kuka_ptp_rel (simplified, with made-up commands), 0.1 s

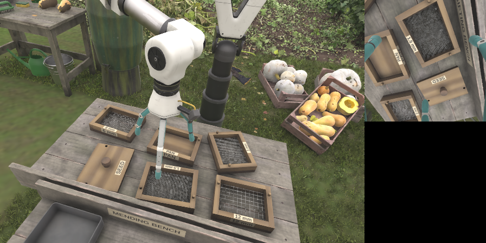R joints 91 45 -103 98 89 -78 114, 604 -234 967, -1 0 -100, 49 -87 0, 175, tips 0 -96 200, 83 48 200, -83 48 200. Torso joints 449. Camera 1041 -203 1460, -75 3 -66, -5 99 10

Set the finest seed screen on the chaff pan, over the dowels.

PTP_REL {A1 -1.08, A2 -2.08, A3 -0.42, A4 -2.35, A5 -0.34, A6 1.12, A7 6.84}
SET_torso({t1 1.7})
